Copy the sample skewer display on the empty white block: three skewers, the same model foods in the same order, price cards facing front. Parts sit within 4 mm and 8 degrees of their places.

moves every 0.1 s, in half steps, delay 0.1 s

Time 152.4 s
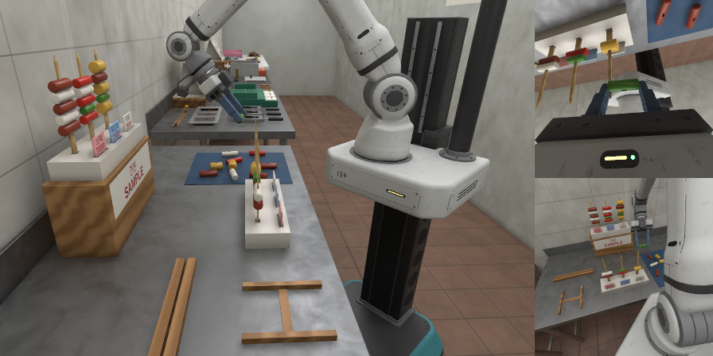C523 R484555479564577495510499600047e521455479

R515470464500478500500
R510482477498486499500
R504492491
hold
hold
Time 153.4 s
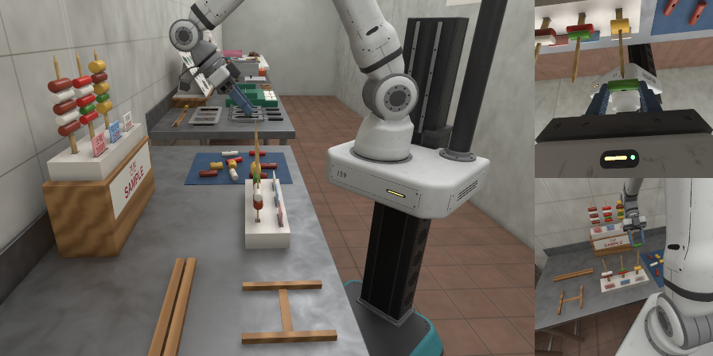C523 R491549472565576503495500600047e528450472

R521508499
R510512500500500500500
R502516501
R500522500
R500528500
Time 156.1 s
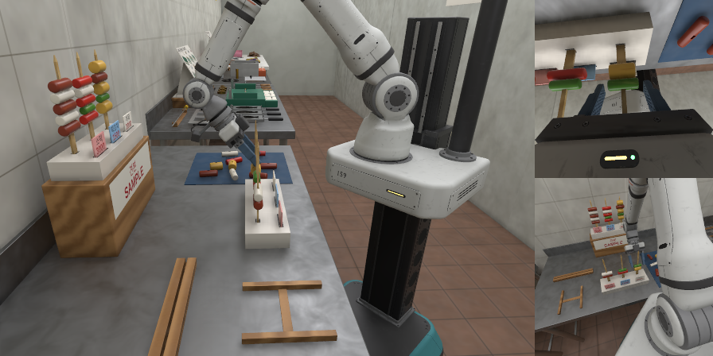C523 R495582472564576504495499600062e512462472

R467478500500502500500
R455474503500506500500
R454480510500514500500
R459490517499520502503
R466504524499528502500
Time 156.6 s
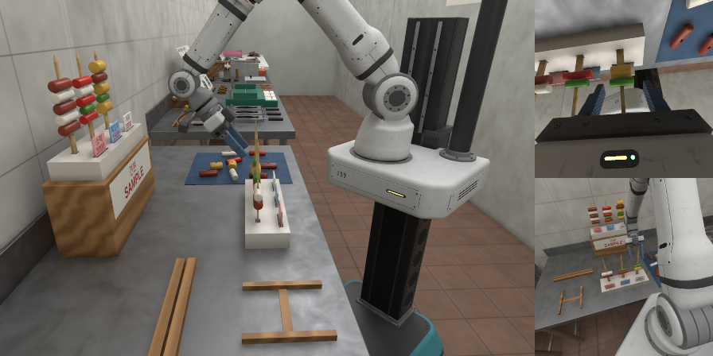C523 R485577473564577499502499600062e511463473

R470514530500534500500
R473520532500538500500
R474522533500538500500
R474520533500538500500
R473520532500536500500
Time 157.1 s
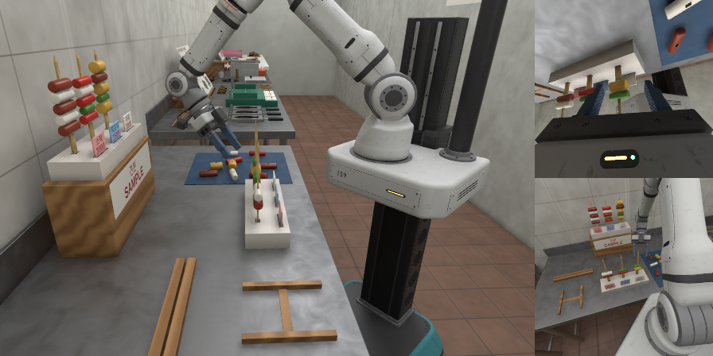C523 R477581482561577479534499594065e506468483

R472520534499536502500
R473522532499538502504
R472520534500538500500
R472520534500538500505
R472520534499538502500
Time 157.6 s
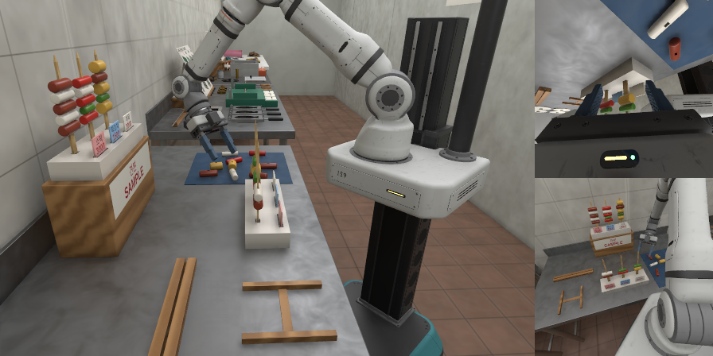C523 R470587490550577459564500577070e503474495

R472522534499536502500
R469520534500536500500
R469520534500538500500
R470520535500538500503
R472522537500536500500
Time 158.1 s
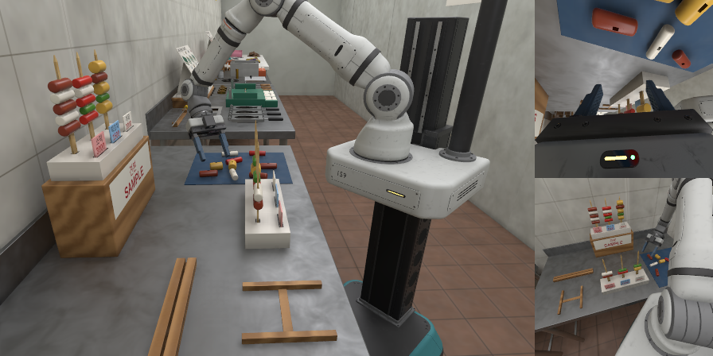C523 R462592500532576444587500550073e502480506

R470522535502536501500
R473524532500534503500
R478526526499528502500
R483530519500520500500
R490528510500510500500
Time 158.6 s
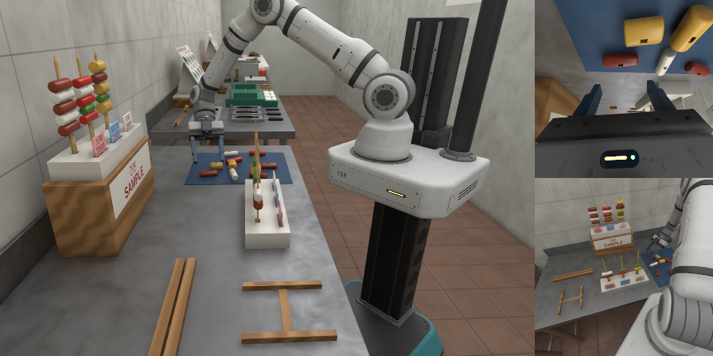C523 R455599508514576437597500522073e502485514

R496520505502504501500
hold
R500502500500500500500
hold
hold
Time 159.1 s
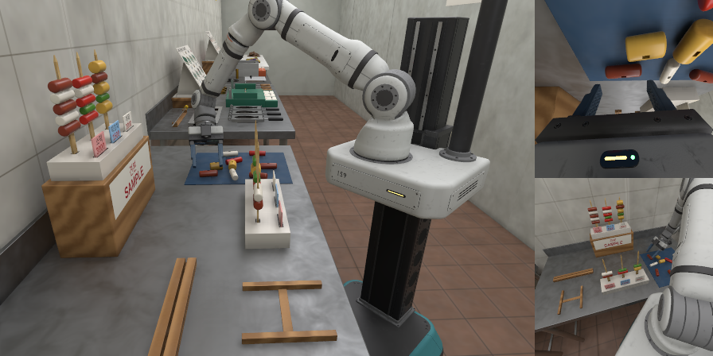C523 R454603509512576437598500519073e501488516

R501506498
R501514498500502500500
R501524498
R503528500
R503526500
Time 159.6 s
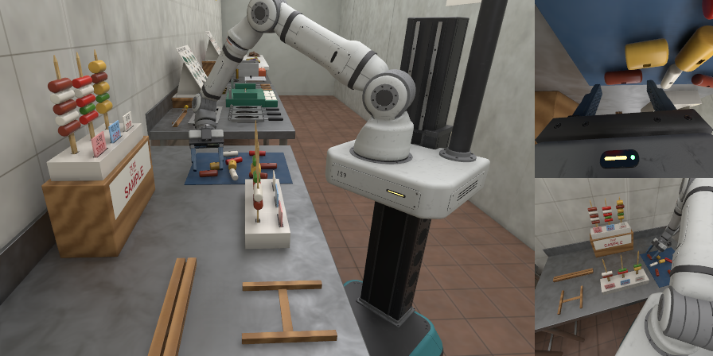C523 R454606508512576437598500518073e500490517

R500518500
hold
R500502500
hold
hold
R500500500500500500481
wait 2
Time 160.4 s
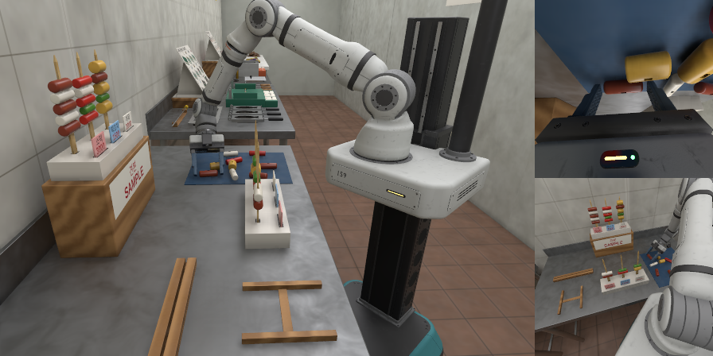C523 R454610508512576437598500518073e499493517

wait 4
R500500500500500500492
hold
hold
hold
R500500500500500500504
hold
hold
R500490500
R501476498
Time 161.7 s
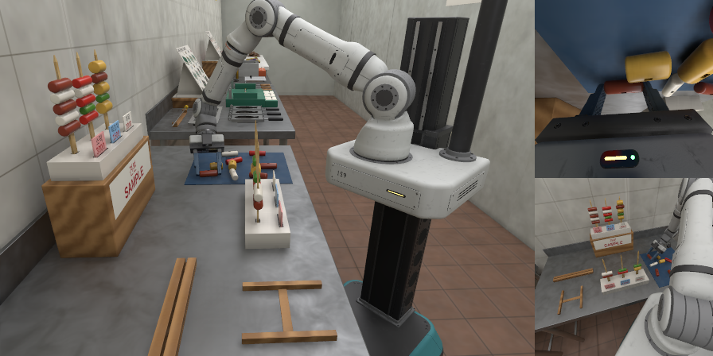C523 R454610508512576437598500518059e499493517

R504458491500496500500
R510444480500490500500
R518438461500482500500
R523440444500474500500
R531444430498466499500
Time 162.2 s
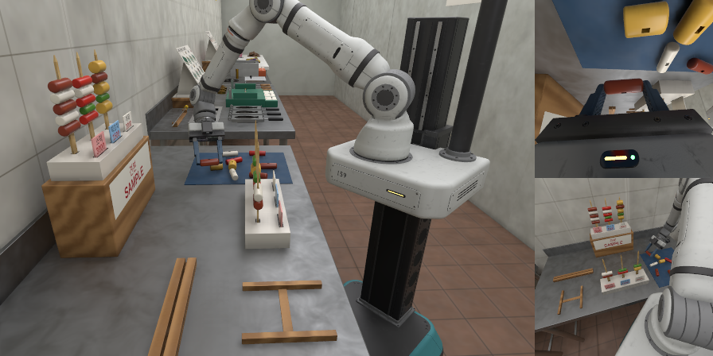C523 R457597502517577438596501528059e502484512

R534446423498464499500
R535448421501462498500
R535448421500462500500
R532448422498462499500
R534448423498462499500
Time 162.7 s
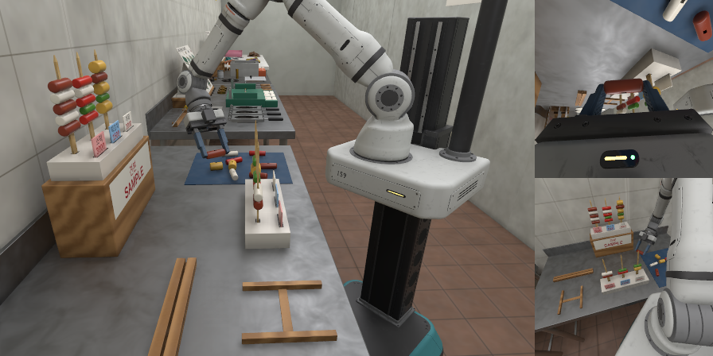C523 R466582482537577448581500558059e506471496

R534448423498462499500
R534446423500462500500
R533446424501462498500
R533448424498462499500
R531448423498462499500
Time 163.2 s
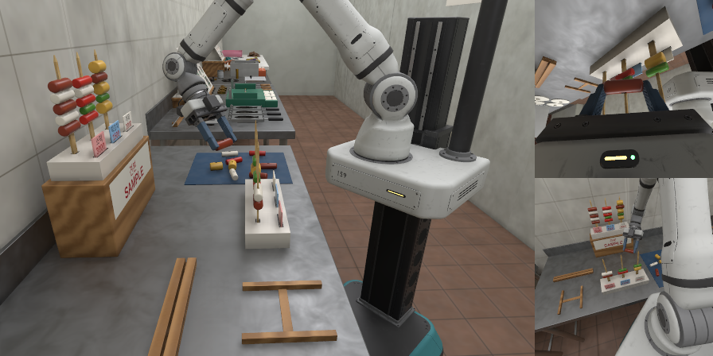C523 R475568461554577465555500583059e512462479

R531448423500462500500
R531448423500464500500
R533450424498464499500
R532456426498462499500
R529464426500462500500
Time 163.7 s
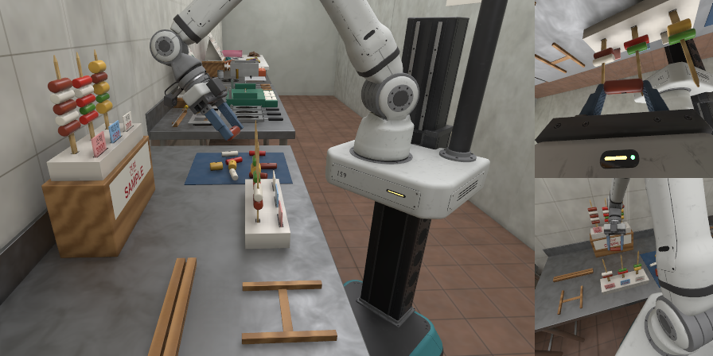C523 R483555441563577485523500597059e520455465

R528474431501466498500
R523482440500472497500
R517488458498480499500
R511494473500486500500
R505496486
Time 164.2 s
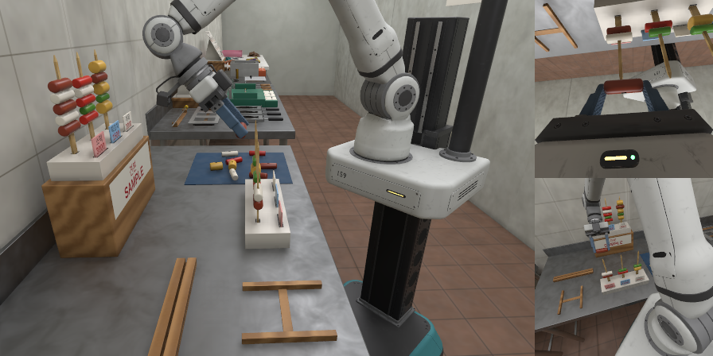C523 R489549425565576502496500600059e525455453

hold
hold
hold
R509500502
R518502503
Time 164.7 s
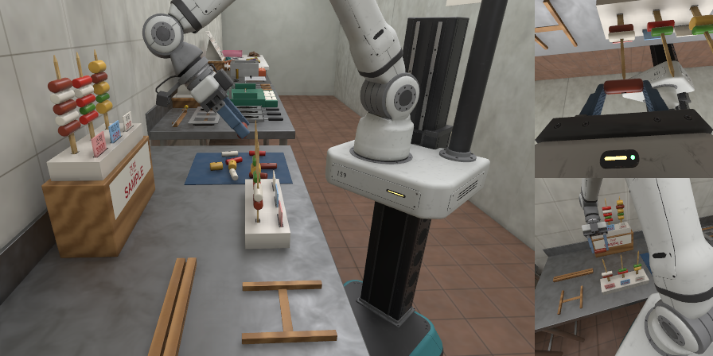C523 R490549424565576504495500600059e525455452

R529502502
R536502502498500499500
R530504503
R519508502
R510514500
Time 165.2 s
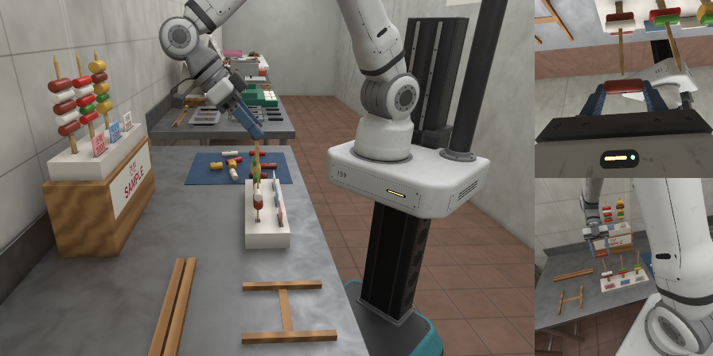C523 R497550425565576503495500600059e529452453

R503520500
R500528500
R499536502
R500552500
R500564500
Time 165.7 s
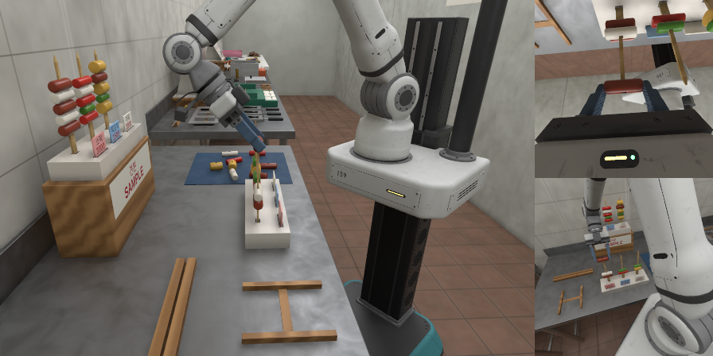C523 R498558425565576503495500600059e527454452

R500570500
R499570502
R499564502
R500552500
R500534500
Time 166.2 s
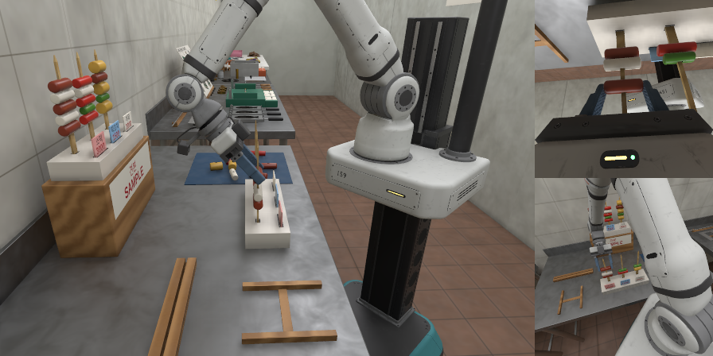C523 R498576425565576503495500600059e518461448

R500516500
R500506500
hold
hold
R500498500499500502515
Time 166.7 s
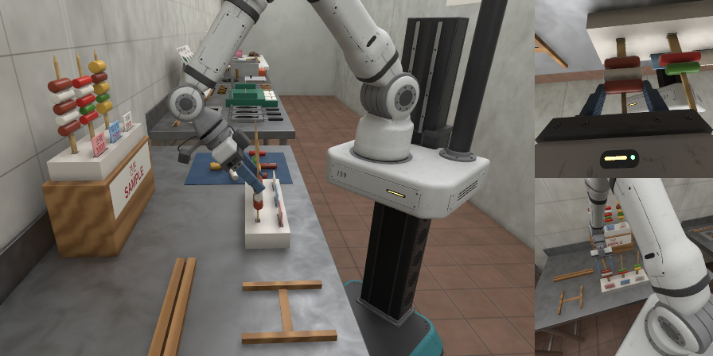C523 R498579425565576503495500600059e515463447

hold
R502500501500500500500
hold
R500500500
hold
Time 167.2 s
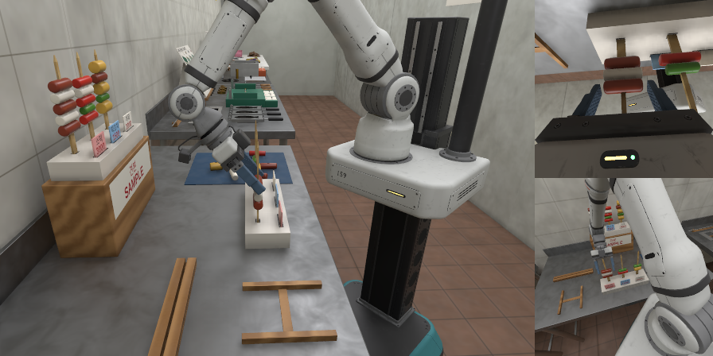C523 R498579425565576503495501600074e516463447

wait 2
R493494500
R482486501
R466474504
R454466510500502500500
R448462525500508500500
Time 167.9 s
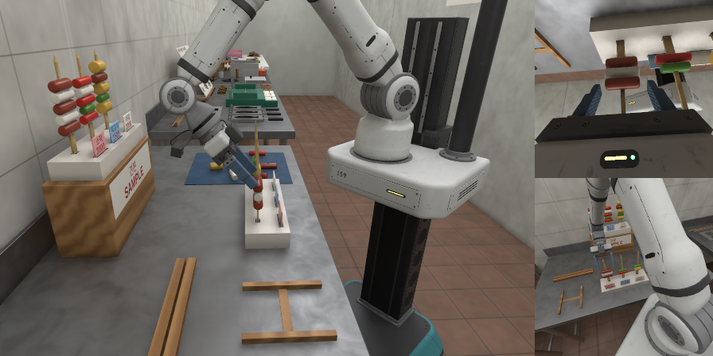C523 R493575426565576503495501600074e515463448

R446464544500512500500
R452470566500518500500
R459480580500522500500
R469494590500522500500
R478508594500522500500
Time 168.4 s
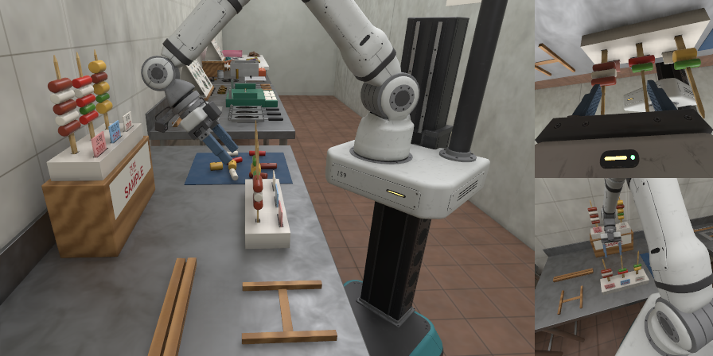C523 R480568441564576493510501599074e512463459

R489520597500524500500
R494528596502526501500
R496532598502524501500
R496532598500524500500
R496532598500524500500
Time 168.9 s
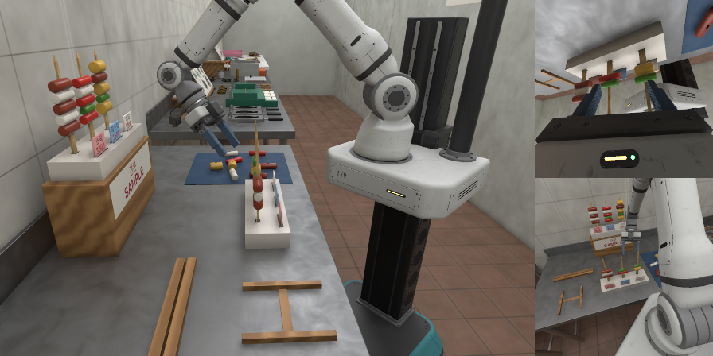C523 R477574467561576478533501595074e509464475

R496532598503524500500
R493532598502524501500
R493532598502524501500
R495532599500524500500
R496532598500524500500
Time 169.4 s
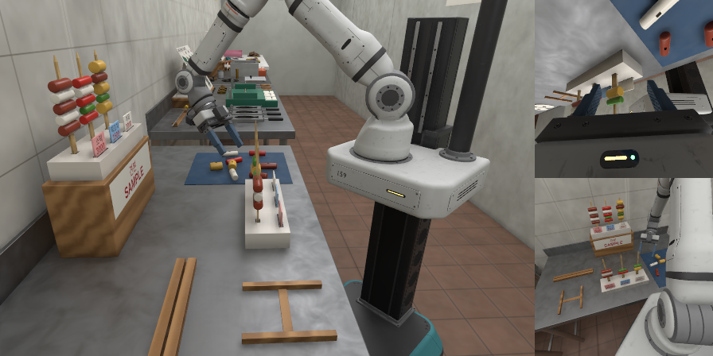C523 R476583494554576465554501584074e506470494

R493532598502526501500
R493532598502526501500
R493532598500524500500
R493532598500524500500
R494534594503524500500
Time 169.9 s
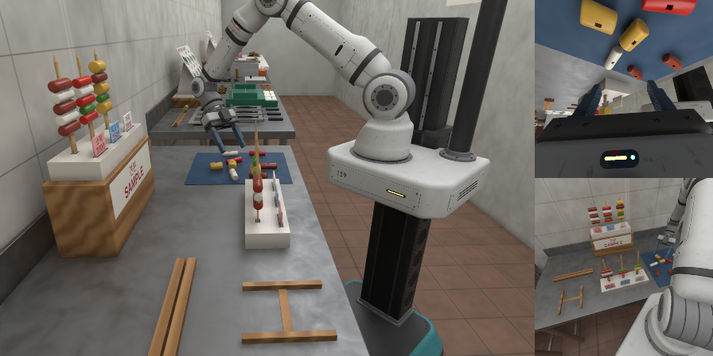C523 R474592520544576453572501569074e506480513

R496534588503522500503
R496536570500516500500
R497536550500512500500
R498530526
R498520509502502501500
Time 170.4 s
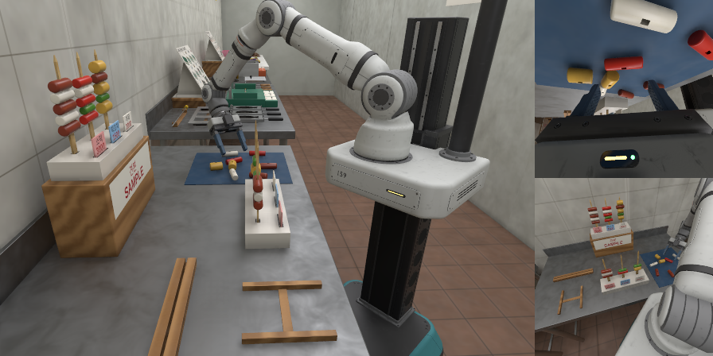C523 R473601539536576446582500557077e506492528

R499510502
hold
hold
hold
R500506500500502500500
R500512500
